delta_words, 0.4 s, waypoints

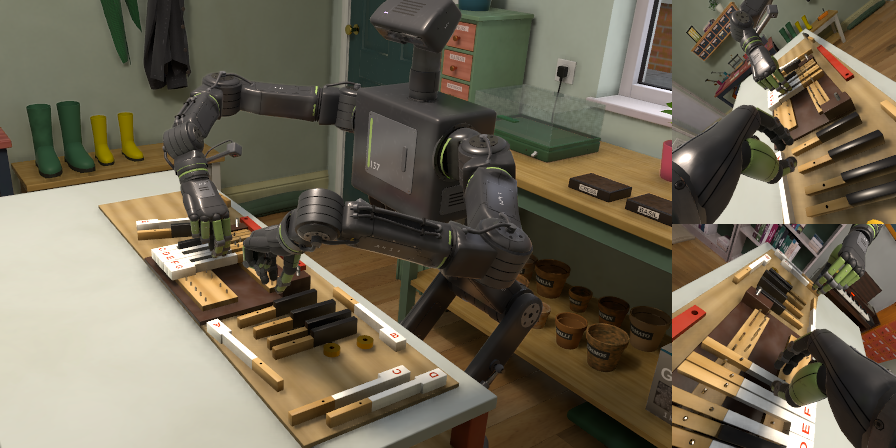R -217 599 1254, 2 100 -3, 53 -4 -85, 16, tips 15 31 124, 24 62 126, 6 62 125, -10 40 64, -22 39 56. L -84 555 1041, -11 98 16, 62 19 -76, 15, tips 15 -31 124, 24 -62 125, 7 -62 126, -10 -40 66, -21 -39 60. Base. Camera 675, 1 40 92, 100 -4 0

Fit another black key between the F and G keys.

R left 13 up 32 away 23 cw 23 open 4t500498500i500502500m500502500r500500502l500500502 L right 0t500500500i501499501m500500500l500500500 B500500500
